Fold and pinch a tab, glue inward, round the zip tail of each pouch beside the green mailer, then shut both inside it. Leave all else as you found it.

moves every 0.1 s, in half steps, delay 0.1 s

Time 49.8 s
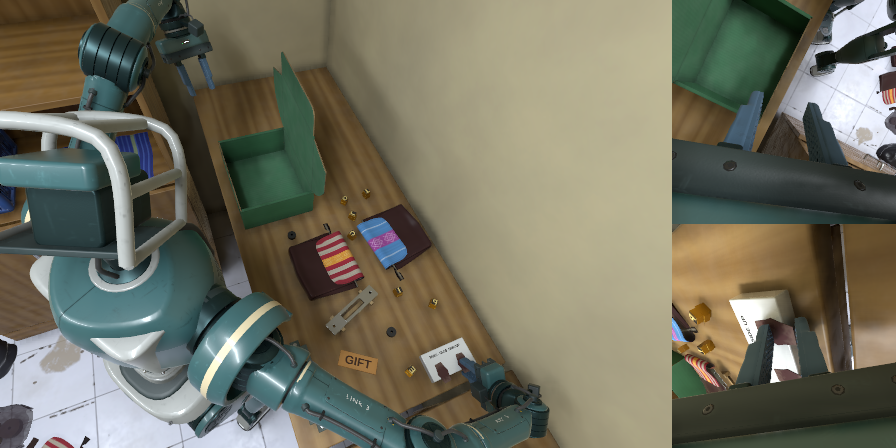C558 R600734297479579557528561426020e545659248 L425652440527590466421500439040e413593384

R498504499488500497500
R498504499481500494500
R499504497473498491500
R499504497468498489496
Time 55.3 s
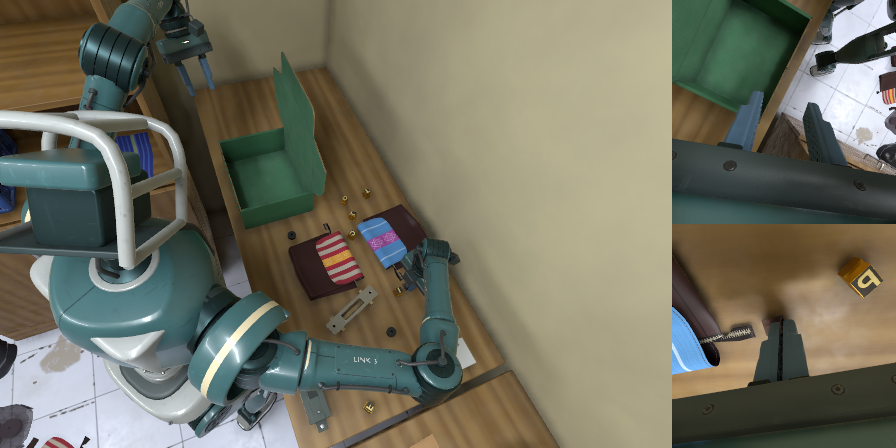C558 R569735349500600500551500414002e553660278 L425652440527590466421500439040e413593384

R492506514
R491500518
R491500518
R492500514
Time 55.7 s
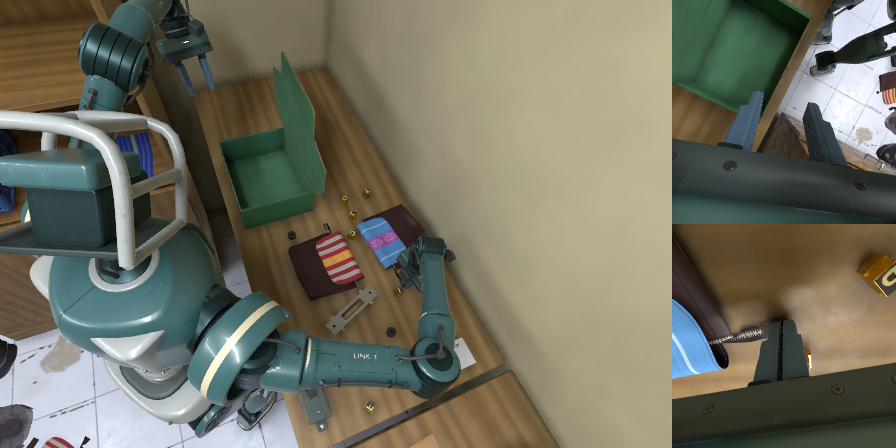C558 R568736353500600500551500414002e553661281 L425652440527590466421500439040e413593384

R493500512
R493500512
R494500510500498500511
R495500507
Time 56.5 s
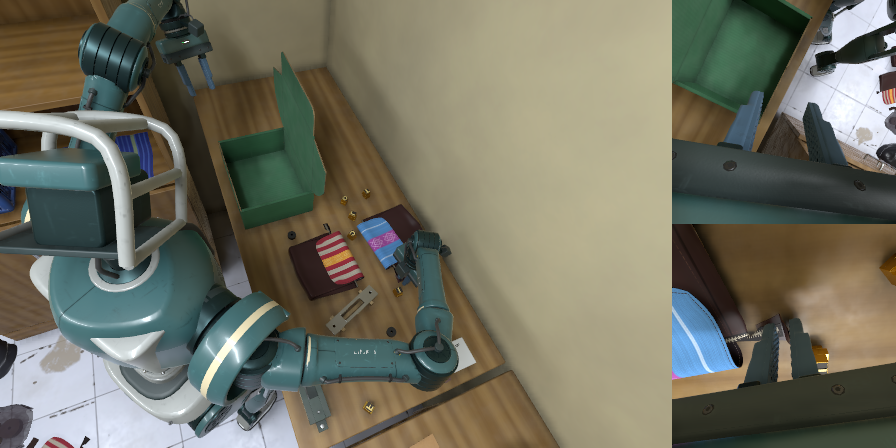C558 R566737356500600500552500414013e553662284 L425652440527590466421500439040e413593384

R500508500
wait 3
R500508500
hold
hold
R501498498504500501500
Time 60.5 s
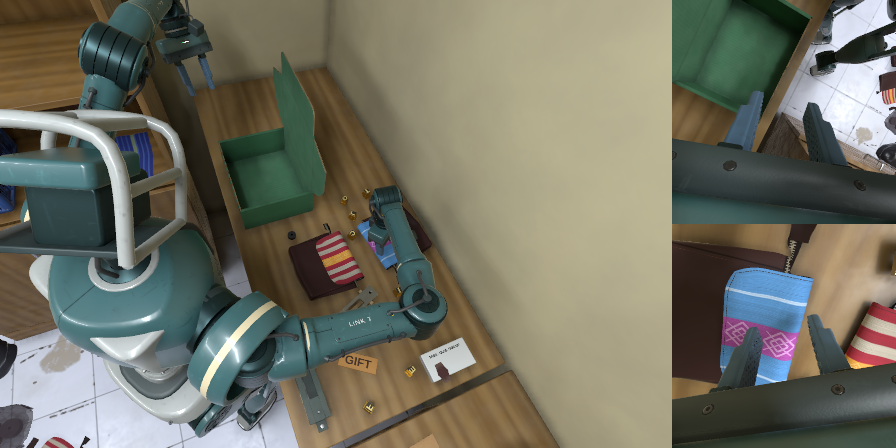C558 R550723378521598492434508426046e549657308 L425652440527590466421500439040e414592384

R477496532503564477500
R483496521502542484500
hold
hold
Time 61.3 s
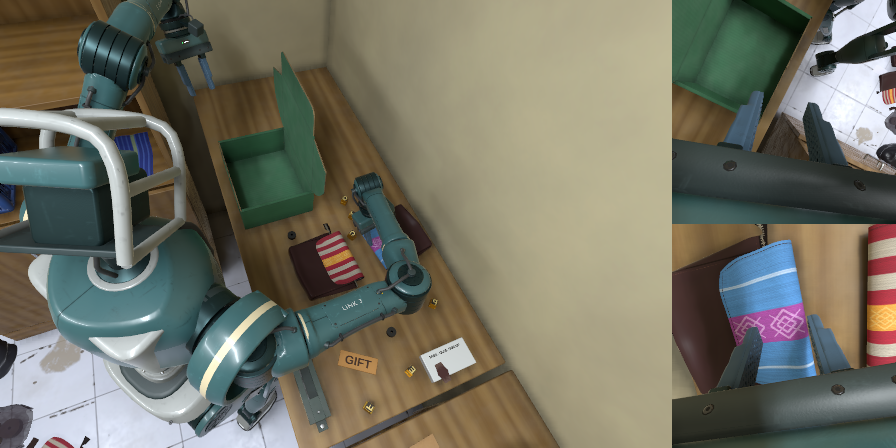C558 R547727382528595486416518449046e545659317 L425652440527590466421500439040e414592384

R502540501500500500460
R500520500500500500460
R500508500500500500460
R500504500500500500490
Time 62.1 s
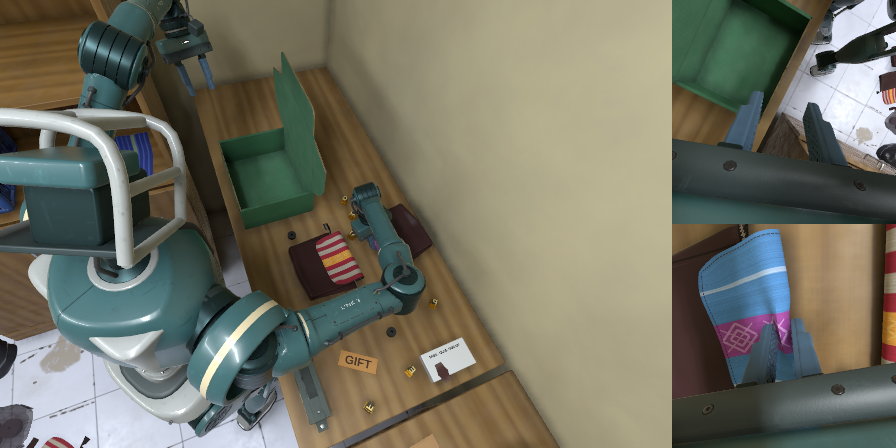C558 R547735383528595486416518449014e544664318 L425652440527590466421500439040e414592384

R498506499499500502493
hold
R501504498
R501496498
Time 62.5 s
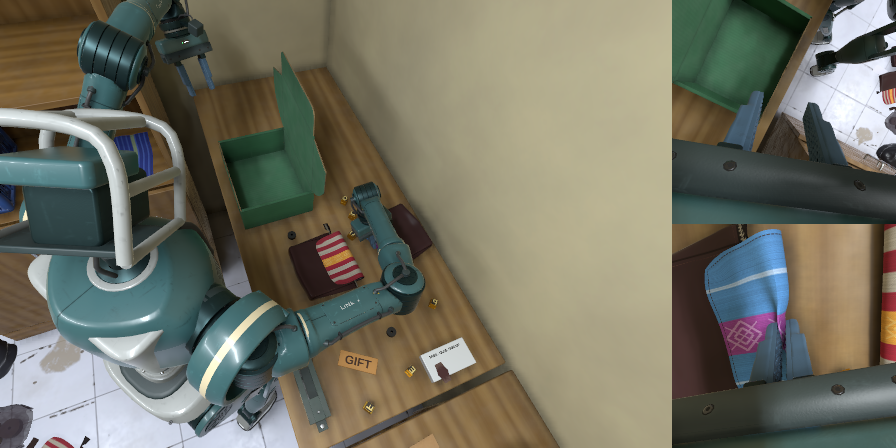C558 R547735383528595486415517449006e544664319 L425652440527590466421500439040e414592384

R502484501
R506452502
R509422506500500500495
R510406506
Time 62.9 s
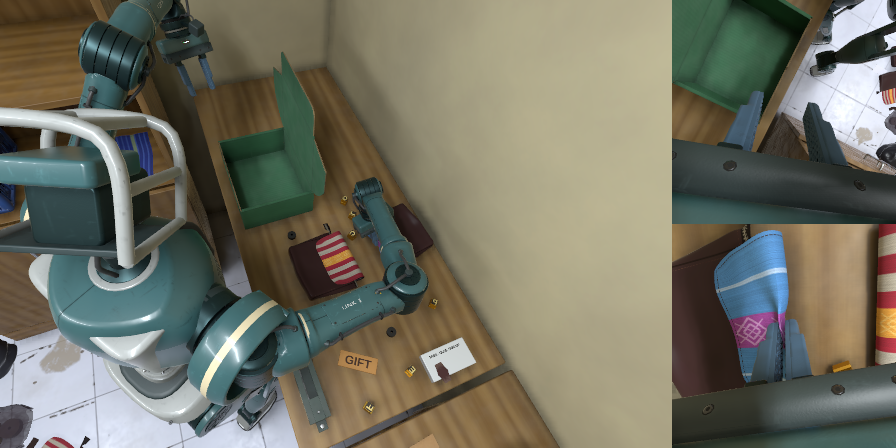C558 R548726383528595486416517449004e545659318 L425652440527590466421500439040e414592384

R510406506
R512406509
R512408507500500500500
R513406510
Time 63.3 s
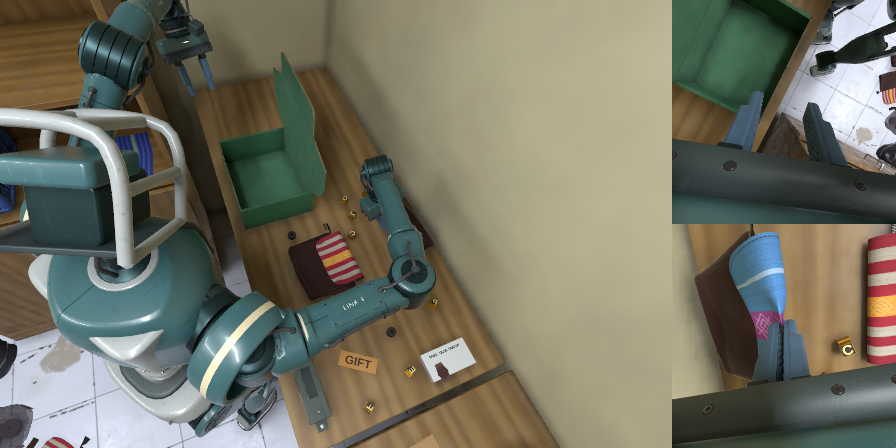C558 R550708384528595486416517449003e545653317 L425652440527590466421500439040e414592384

R516408509
R515408510
R515414510e488454508
R509446506
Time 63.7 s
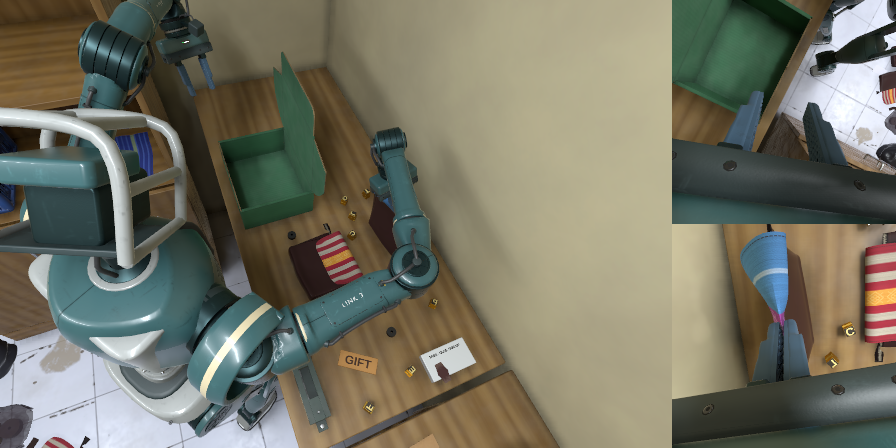C558 R553688386528595486416517449003e544644319 L425652440527590466421500439040e414592384

R504480501
hold
hold
hold
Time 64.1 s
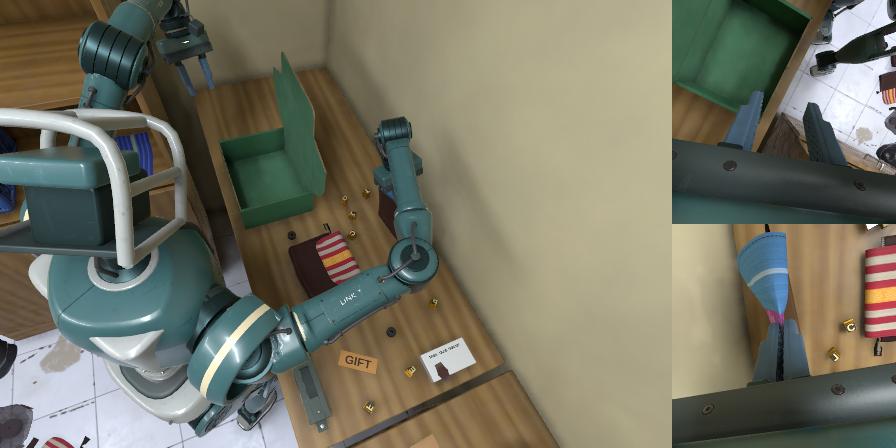C558 R554683387528595486416517449003e543640320 L425652440527590466421500439040e414592384

hold
hold
hold
hold
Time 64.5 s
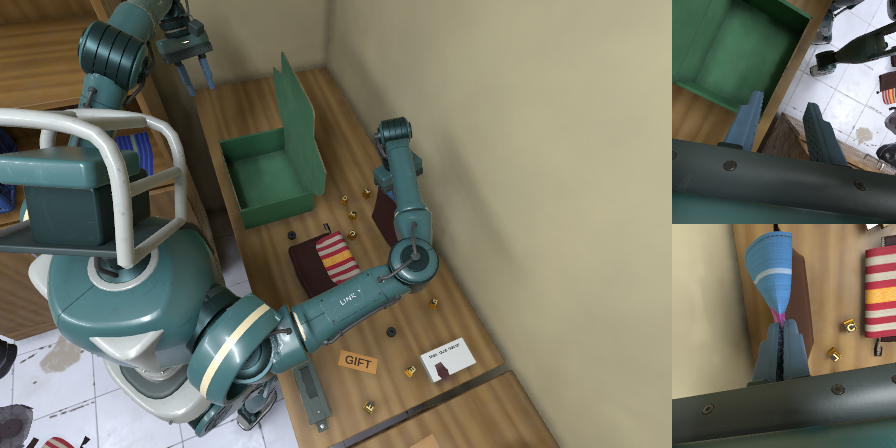C558 R554684387528595486416517449003e543640320 L425652440527590466421500439040e414592384

hold
hold
hold
R471484469497472507500e513474467 L501508496490492492505
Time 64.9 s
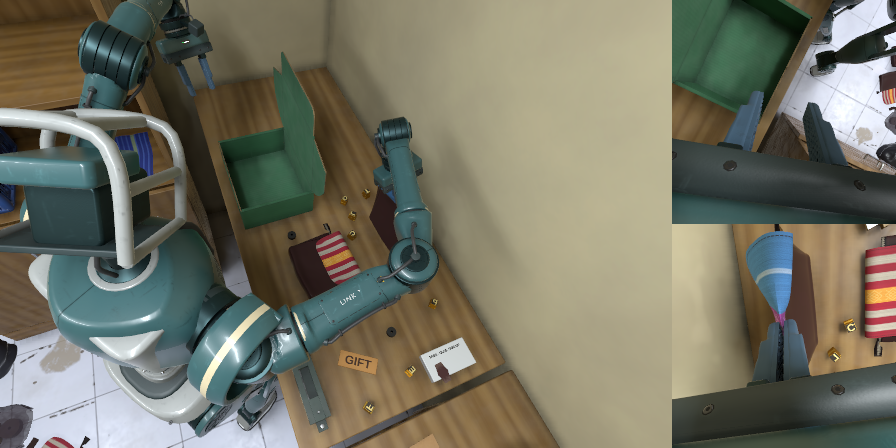C558 R554684387528595486416517449003e543640320 L425652440527590466421500439040e414592384

R441468438491444516500e522450429 L502514494482486486500
R426460421491434518500e521450420 L500510496486488488500
R425464423488434519500e514460428 L499502497495496496500
R426466427490432520500
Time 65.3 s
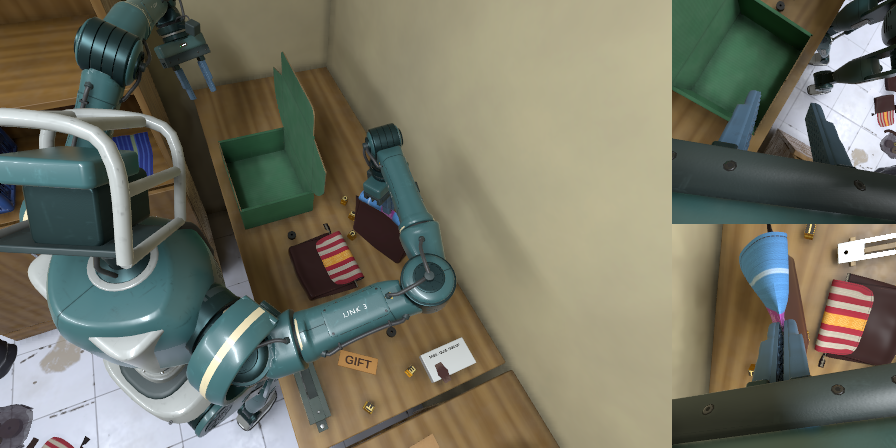C558 R542677374524597491440507421003e546632308 L425654439536584460426500433045e411593388

R421466434493430519500
R415468442494430515500
R409470448495430513500
R404472455495430513500
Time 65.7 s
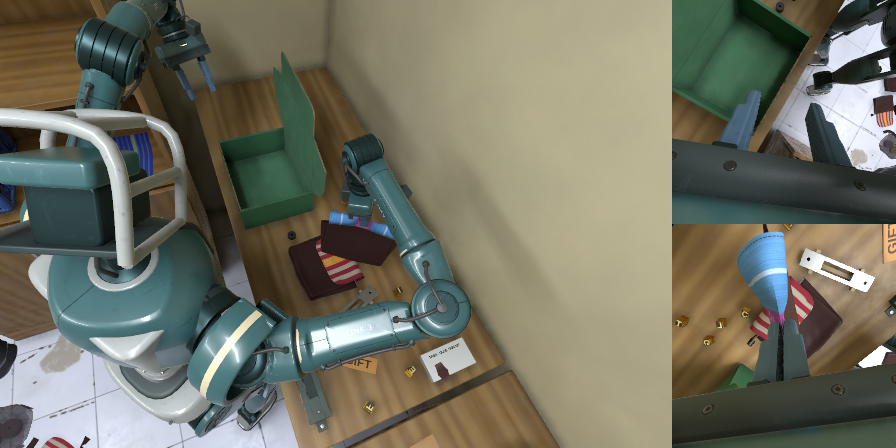C558 R523670359515599497492498400003e549629295 L425654439535585460426500433045e411593388

R399474462497430514500
R397478472497430512500e492482514
R396480480500430511500
R398482496503430510500
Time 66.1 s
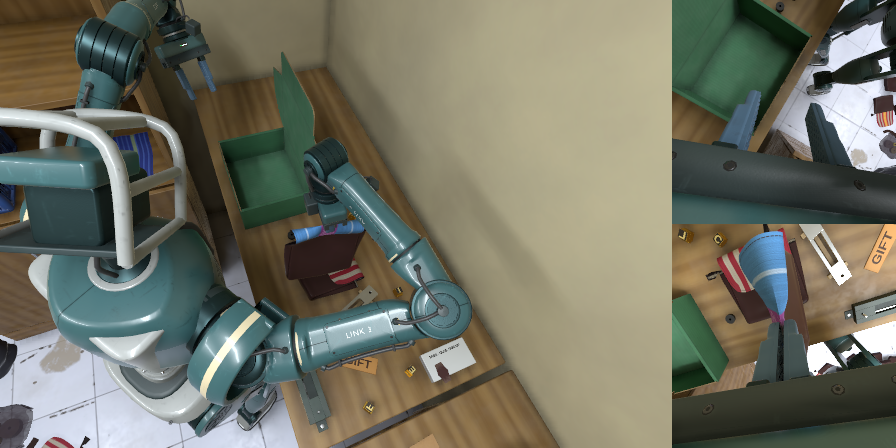C558 R504666353509600500536497407003e548626296 L425654439535585460426500433045e411593387

R402484514503430510500
R414488532503430508500
R422492544506430507500
R431494554508430507500
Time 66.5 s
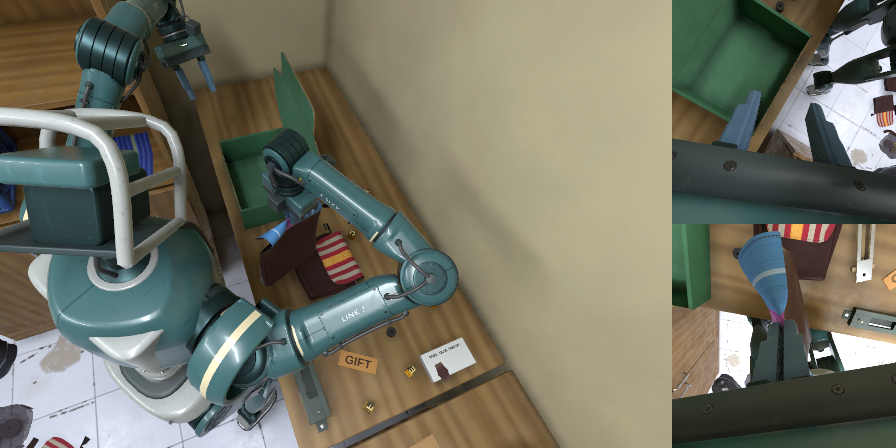C558 R482662358501600506582503443003e542624312 L425654439535585460426500433045e411593387

R435494565509432506500
R439496577509430504500
R442498586512430503500
R444500592513432501500e452510565
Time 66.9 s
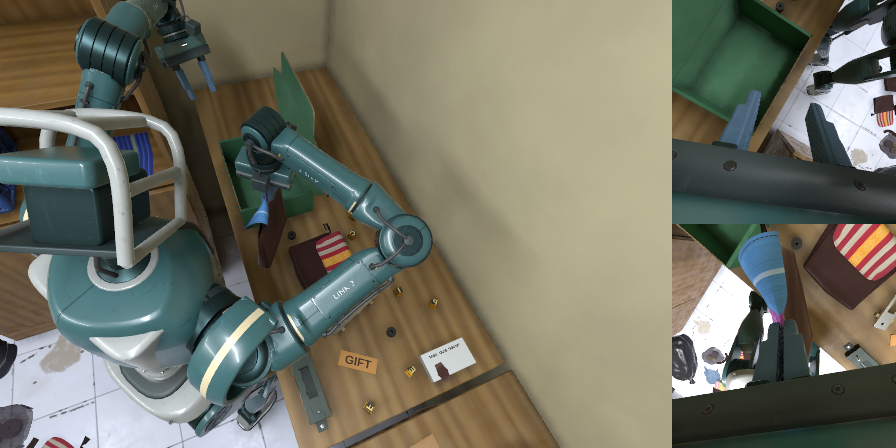C558 R470661372494599510599507485003e536626324 L425654439535585460426500433045e411593387

R444500596514432501500
R446500597515432500500
R445500599518432499500
R445498599518432499500
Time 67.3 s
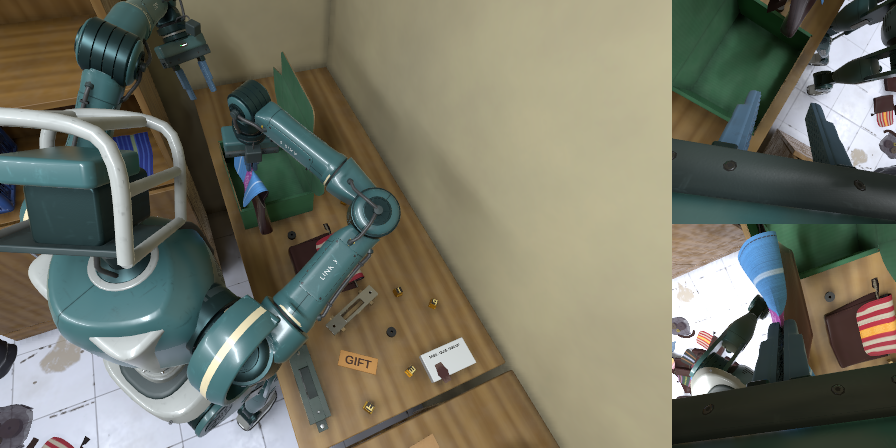C558 R457662395487598516591506542003e521629342 L426654439535585460426500433045e411593387

R450498592518436499500
R471500557513460499500
R490500520
hold
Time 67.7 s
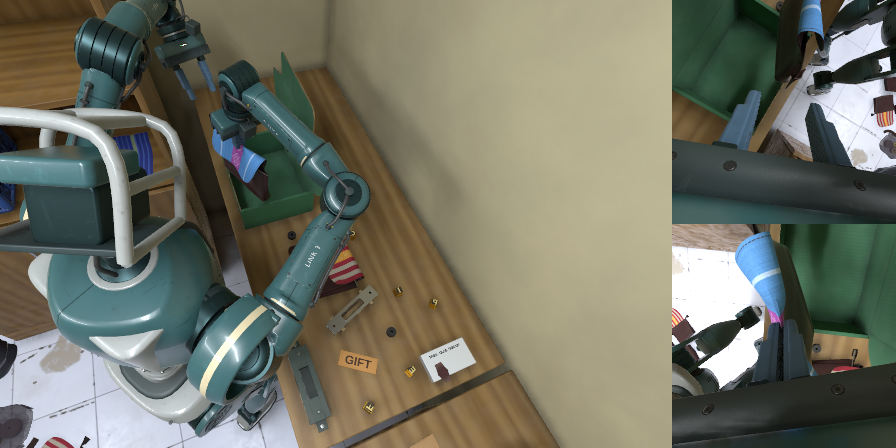C558 R449662407482597519574500567003e512631348 L425654439535585460426500433045e411593387

R503498499
hold
hold
hold
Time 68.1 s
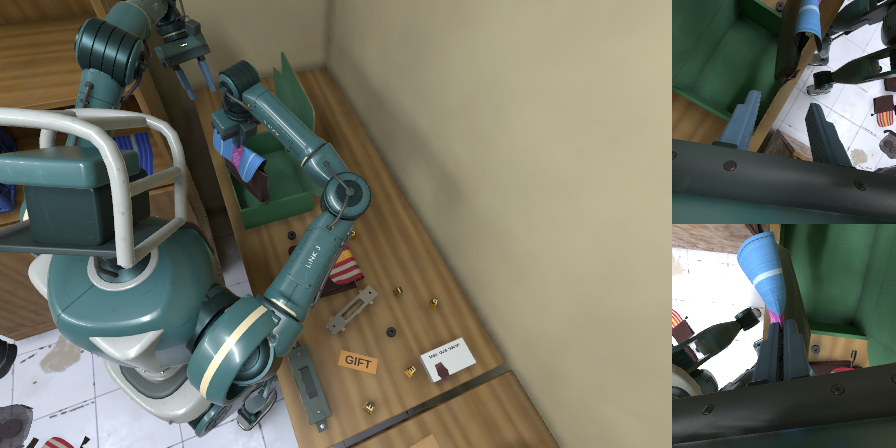C558 R449661407482596519574500567003e512631348 L425654439535585460426500433045e411593387

hold
hold
L503504499500502500500
L512522487500516500500e527514498
L519542475500528500500e543522496
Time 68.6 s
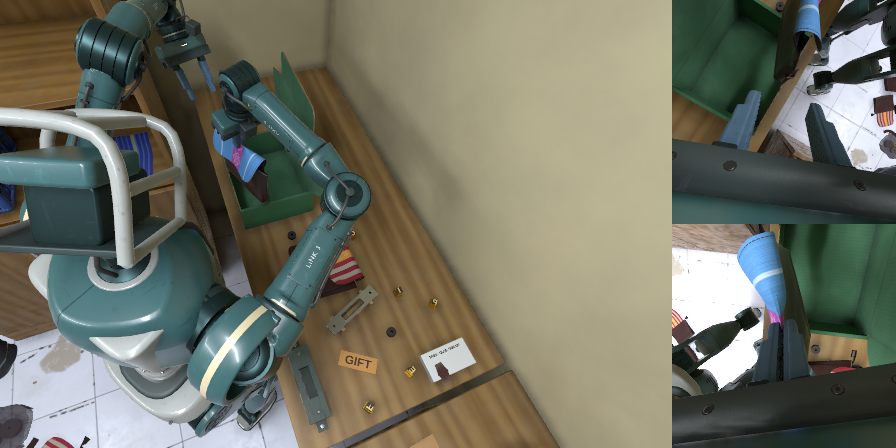C558 R449661407482596519574500567003e512631348 L426654439535585460424500435045e413594387

R500500500500498500500 L522550472500526500500
L519546473500518500500
L513540477500510500500
L512534481
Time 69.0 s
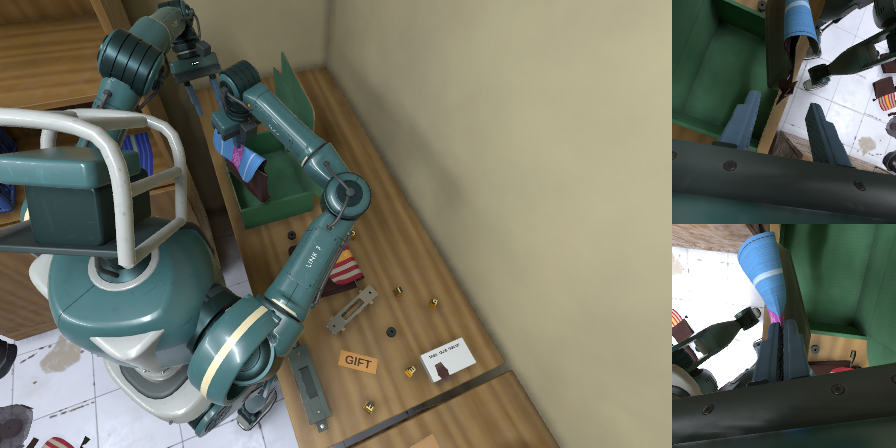C558 R449661407482597519574500567003e512631348 L430665433527585454414500448045e420597386

L507520488
L502508494
L500500500
L499500502500500500460
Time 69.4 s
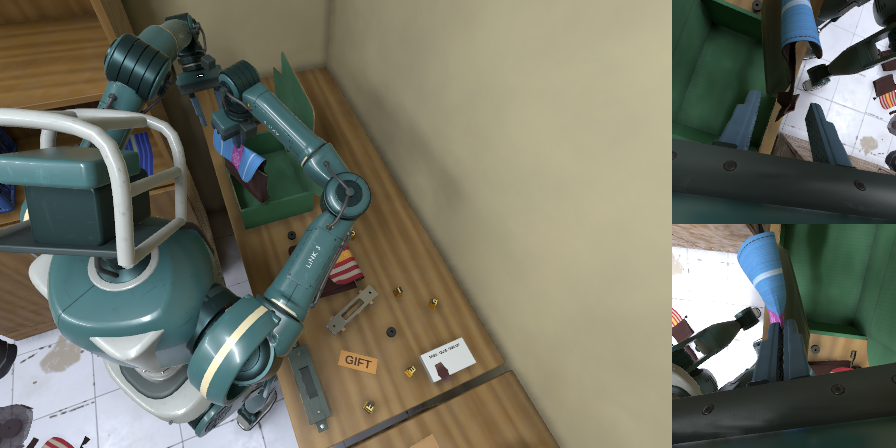C558 R449661407482597519574500567003e512631348 L431668431527585454414500449045e421597385

L500500500500500500460
L500500500500500500460
hold
hold
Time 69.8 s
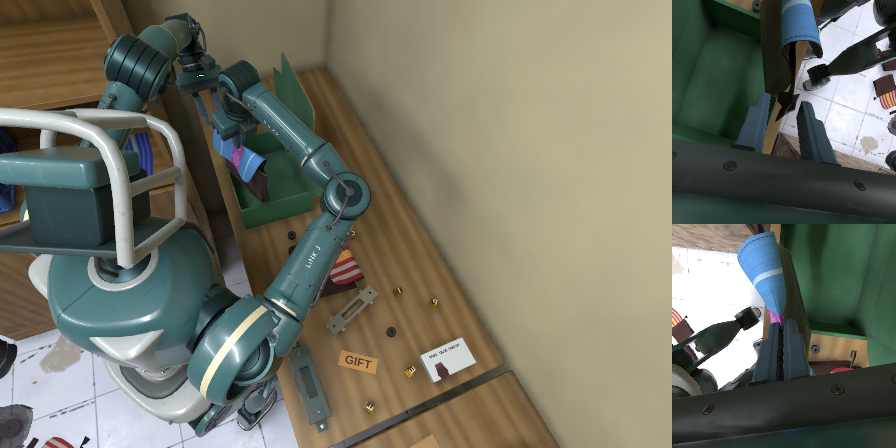C558 R449661407482597519574500567003e512631348 L431668431527585454414500449018e421597385

hold
hold
hold
hold
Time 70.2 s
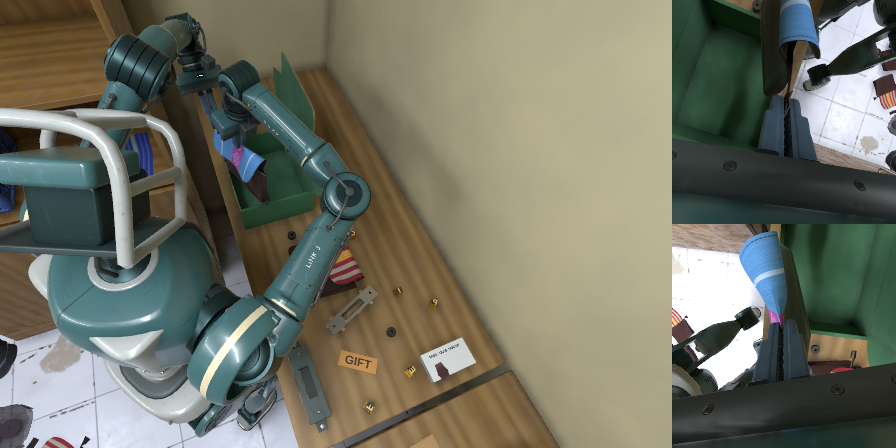C558 R449661407482597519574500567003e512631348 L431668431527585454414500449003e421597385

hold
L500500500500500500511
hold
L503498499
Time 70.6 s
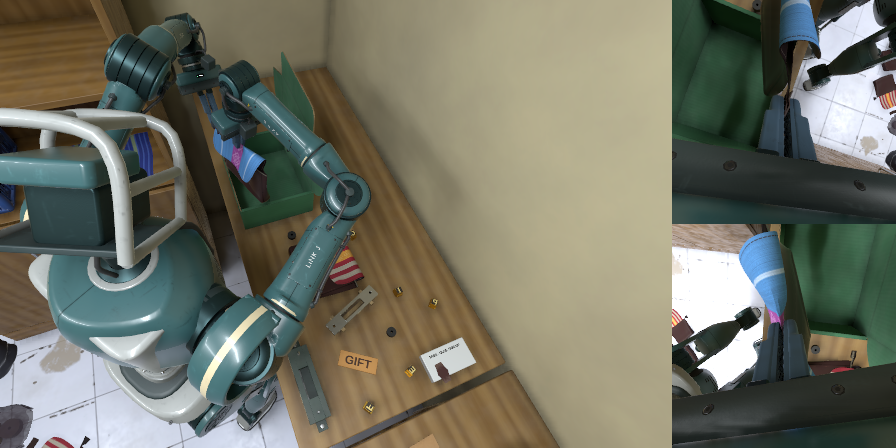C558 R449661407482597519574500567003e512631348 L431668431527585454414500449010e421597385

L505492493
L506488490
L506492491
hold
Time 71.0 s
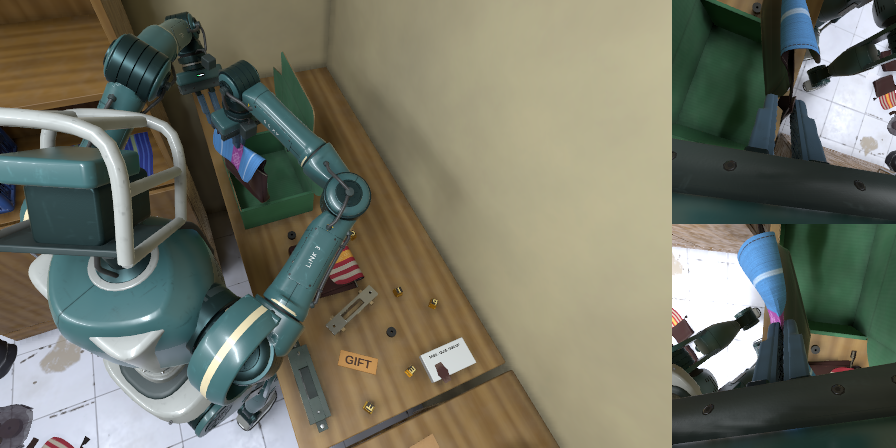C558 R449661407482597519574500567003e512631348 L432667430527585454414500449014e421597384

hold
L498500499500500500486
hold
hold
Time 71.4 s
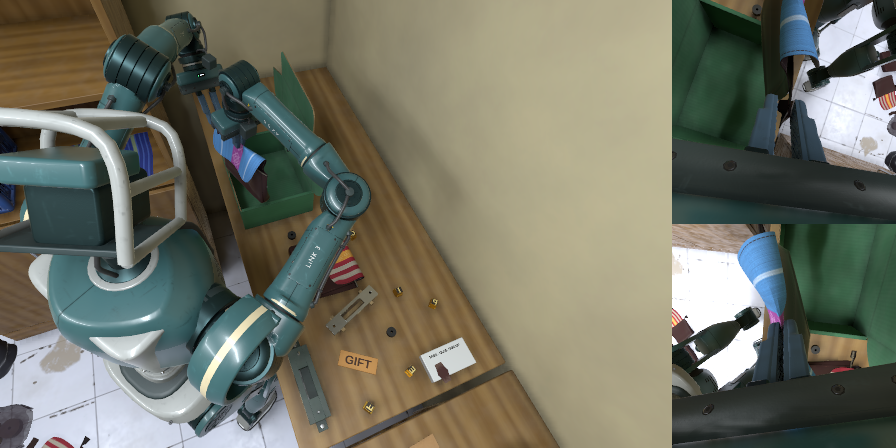C558 R449661407482597519574500567003e512631348 L432667429527585454414500449007e422596383

hold
hold
hold
L500498500500500500540
L499498502500500500540
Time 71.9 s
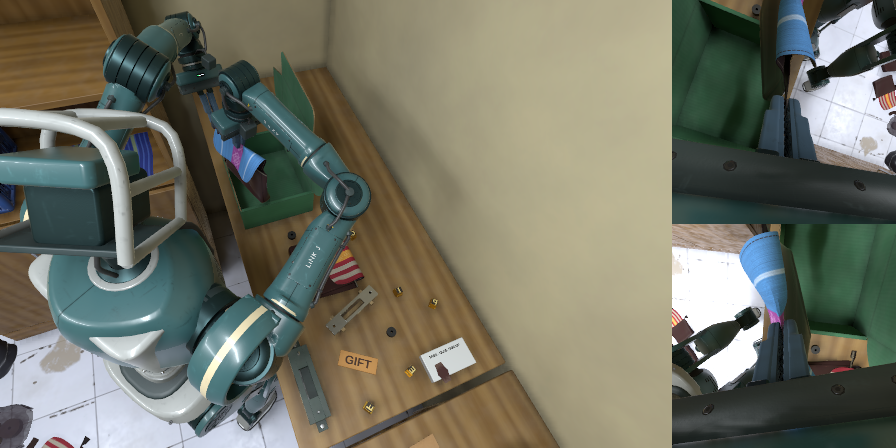C558 R449661407482597519574500567003e512631348 L432667429527585454414500449003e422596383

L499496502500500500540
L499494504
L495488507
L487468521
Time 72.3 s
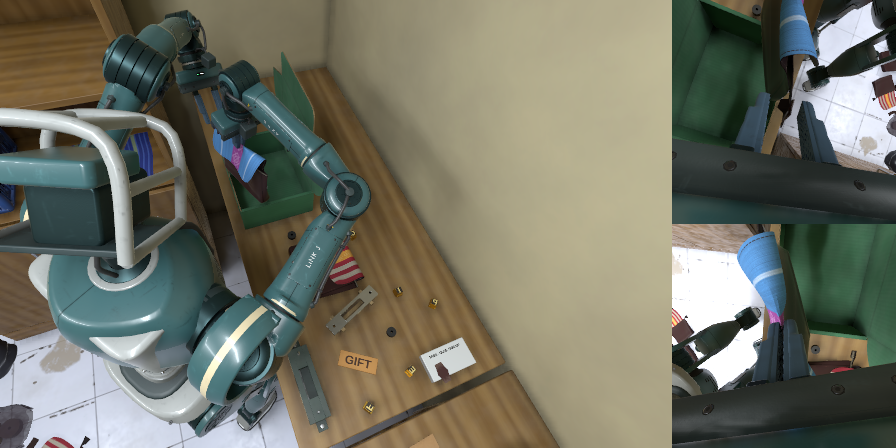C558 R449661407482597519574500567003e512631348 L432666429527585454414500449033e421596383

L480450533
L478450534
L483460527
L490478515
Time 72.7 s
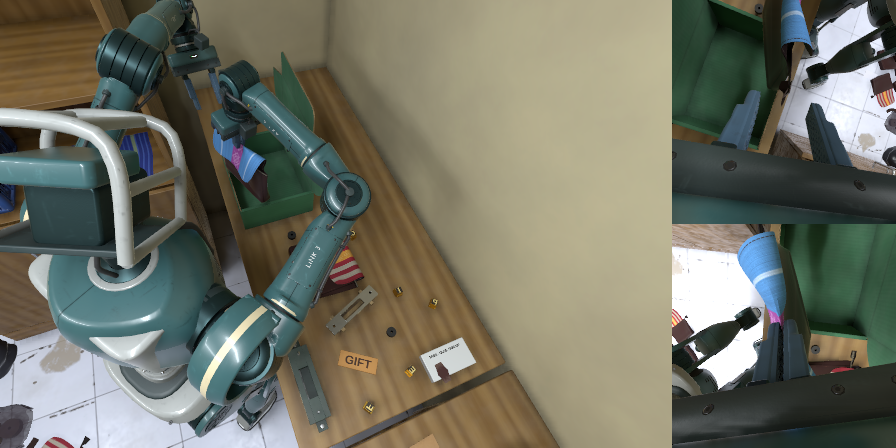C558 R449661407482597519574500567003e512631348 L429657435527585454414500449046e417596387

hold
L500500500
hold
L502500501502504501500
L506504500513522501500e504494489
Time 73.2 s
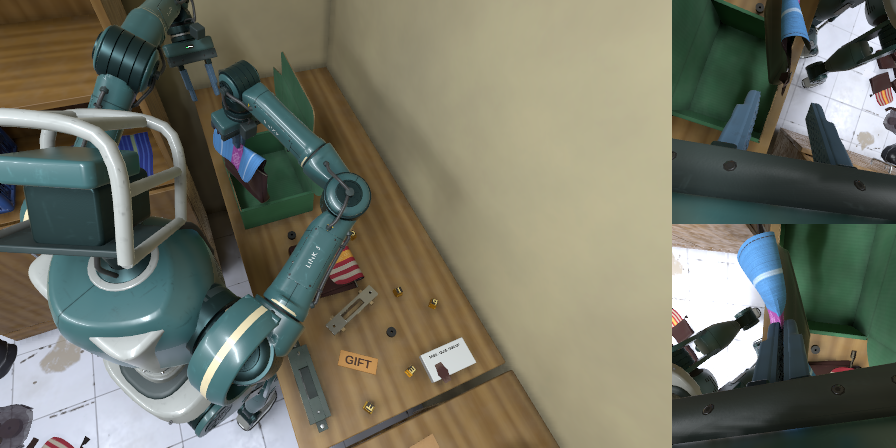C558 R449661407482597519574500567003e512631348 L427654437527585454414500449046e416596388

L511506500523544503500
L512506498525556503500
L513506499524558505500
L513506499521560506500
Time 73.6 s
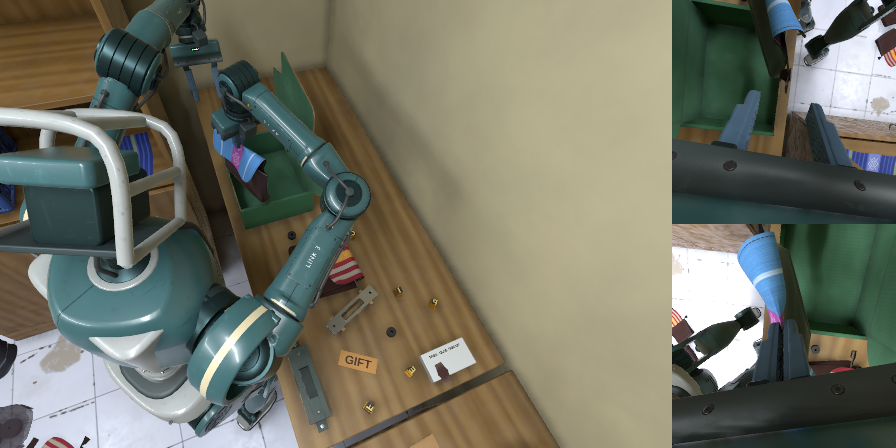C558 R449661407482597519574500567003e512631348 L429655437514591460403503474046e418595385

L512506498517556507500
L506504500509536506500
L502500501
hold
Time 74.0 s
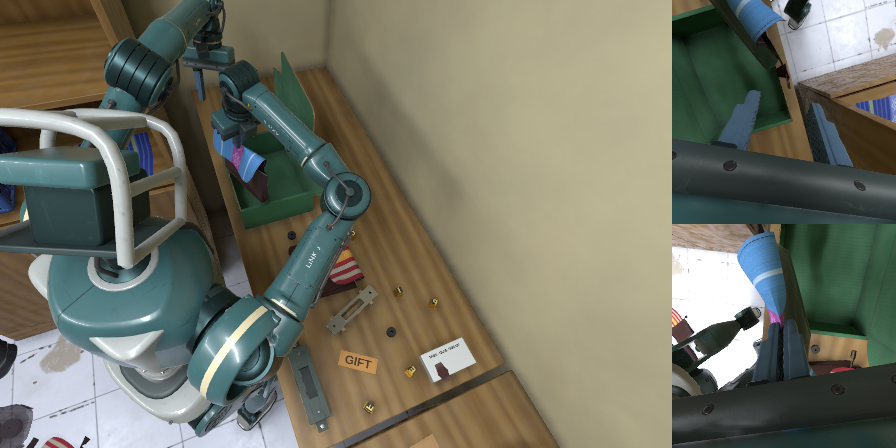C558 R449661407482596519574500567003e512631348 L431656437496595469401500513046e424596380

hold
L499508491501474498500e495492491
L496516483499448497500
L495518481497438497500
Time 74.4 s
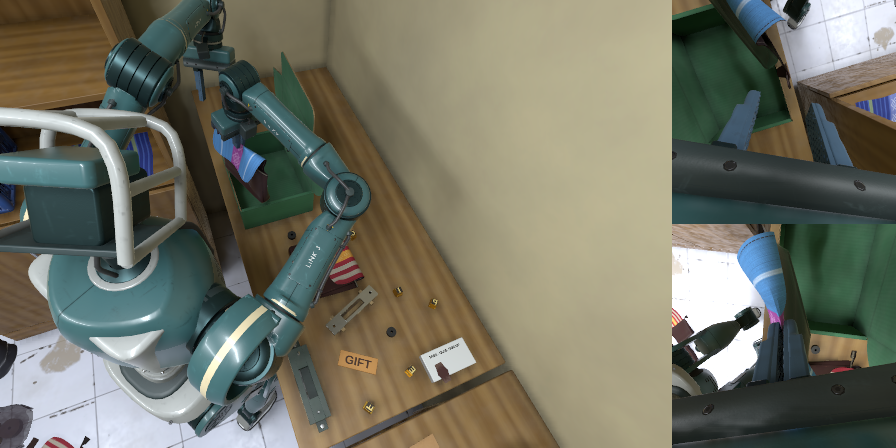C558 R449662407482597519574500567003e512631348 L431657436498595469400500506046e423595380

L497518481494438498500
L499518482492440499500
L500520483490444498500
L502524484494464500500e504498491
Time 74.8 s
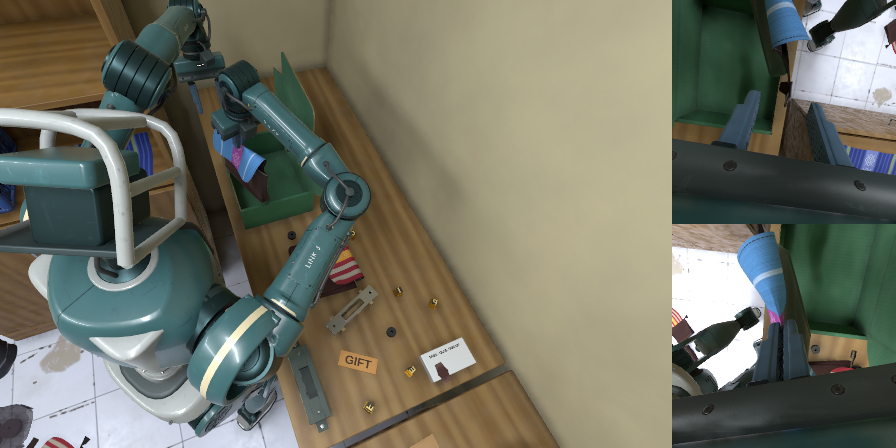C558 R449661407482597519574500567003e512631348 L430661432514594468408501461046e424594376

L505528483498486499500
L507532481
L509530484500500500460
L506518491500500500460
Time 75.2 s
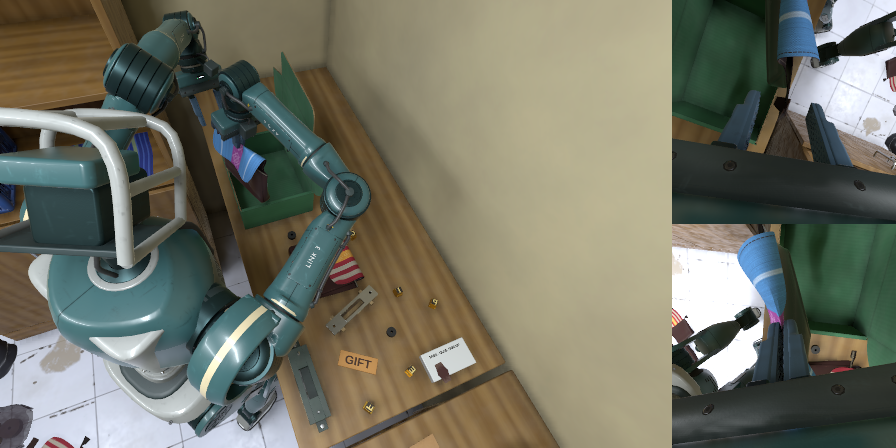C558 R449661407482597519574500567003e512631348 L431667429521593469416500445046e426595374

L501506498500500500460
L500500500500500500467
L500500500
hold
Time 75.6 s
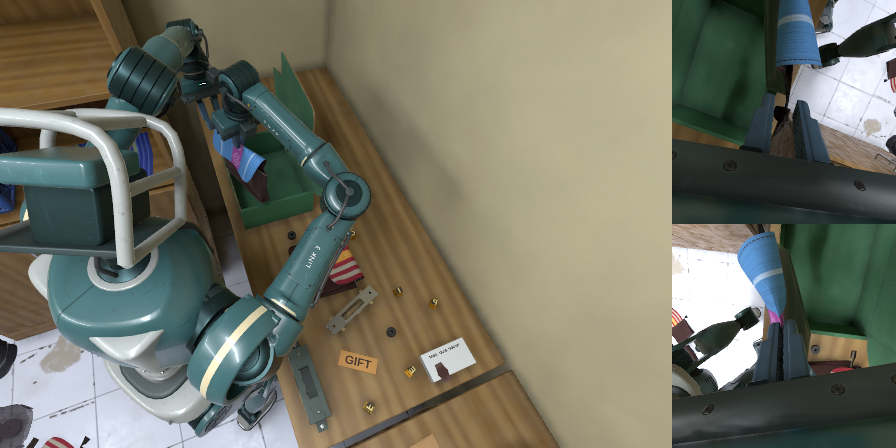C558 R449661407482597519574500567003e512631348 L432669427521593469416500445010e427595374

hold
hold
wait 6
L500500500500500500540
L499498502500500500540
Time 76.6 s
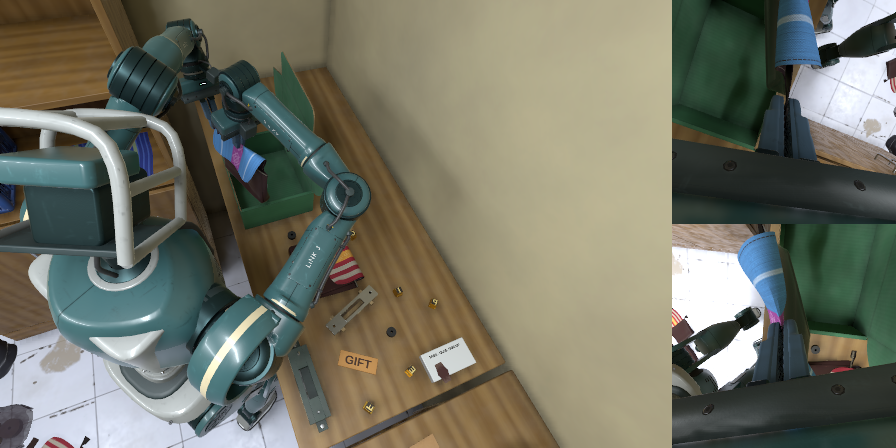C558 R449661407482597519574500567003e512631348 L432669427521593469416500445003e427595374

L499494504500500500539
L498486506
L490468515
L481448525
